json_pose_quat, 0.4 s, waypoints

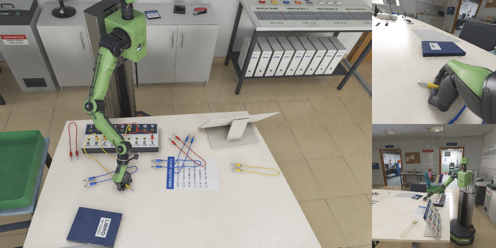R 439 -591 -4, 44 -4 -90, -9 -100 0, 2, tips 18 34 106, 19 58 108, 7 44 69, -10 40 61. Base. Camera 943 -1047 1358, -26 58 -77, 86 50 8
{"arm": {"position": [0.439, -0.591, -0.004], "rotation": [0.011, 0.972, -0.046, 0.228], "gripper": 0.002, "thumb": [0.018, 0.034, 0.106], "index": [0.019, 0.058, 0.108], "middle": [0.007, 0.044, 0.069], "ring": [-0.010, 0.040, 0.061]}, "base": [0.000, 0.000, 0.000]}

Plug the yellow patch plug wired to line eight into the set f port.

{"arm": {"position": [0.439, -0.591, 0.003], "rotation": [0.010, 0.972, -0.046, 0.228], "gripper": 0.000, "thumb": [0.018, 0.036, 0.104], "index": [0.019, 0.055, 0.106], "middle": [0.007, 0.044, 0.066], "ring": [-0.010, 0.041, 0.058]}}
